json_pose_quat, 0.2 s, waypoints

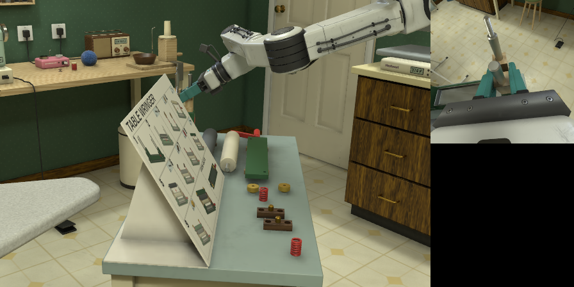R 993 93 132, 73 39 -56, 47 -88 0, 28. Base. Camera 76 1376 517, 50 -80 -32, -84 -53 2
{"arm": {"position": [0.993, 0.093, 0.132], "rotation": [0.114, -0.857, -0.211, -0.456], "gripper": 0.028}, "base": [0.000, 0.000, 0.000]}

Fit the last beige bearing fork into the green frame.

{"arm": {"position": [0.993, 0.093, 0.130], "rotation": [0.114, -0.857, -0.212, -0.455], "gripper": 0.041}}
